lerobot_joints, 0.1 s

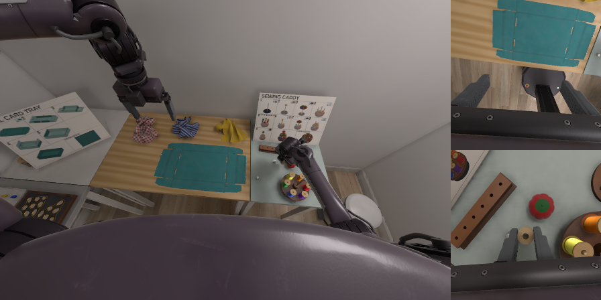R joints 11 23 -17 79 -22 -74 90, 527 -305 88, 21 -27 -94, -79 -62 0, 23. L joints 139 45 -131 109 -77 30 145, 462 249 463, 0 0 -100, 0 -100 0, 110. Torso joints 875. Base. Camera 125 4 821, 52 3 -85, 5 -100 0
{"right_j1.pos": 10.6, "right_j2.pos": 22.7, "right_j3.pos": -17.4, "right_j4.pos": 79.1, "right_j5.pos": -22.0, "right_j6.pos": -73.6, "right_j7.pos": 89.8, "right_grip.pos": 21, "left_j1.pos": 138.9, "left_j2.pos": 44.9, "left_j3.pos": -131.1, "left_j4.pos": 108.5, "left_j5.pos": -76.7, "left_j6.pos": 29.7, "left_j7.pos": 144.9, "left_grip.pos": 100, "t1.pos": 875.1, "forward.pos": 0.0, "left.pos": 0.0, "turn_left.pos": 0.0}

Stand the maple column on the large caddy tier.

{"right_j1.pos": 5.1, "right_j2.pos": 21.4, "right_j3.pos": -8.5, "right_j4.pos": 90.1, "right_j5.pos": -29.2, "right_j6.pos": -79.2, "right_j7.pos": 86.2, "right_grip.pos": 0, "left_j1.pos": 139.0, "left_j2.pos": 44.9, "left_j3.pos": -131.1, "left_j4.pos": 108.6, "left_j5.pos": -76.7, "left_j6.pos": 29.7, "left_j7.pos": 145.0, "left_grip.pos": 100, "t1.pos": 875.1, "forward.pos": 0.0, "left.pos": -0.1, "turn_left.pos": 0.0}
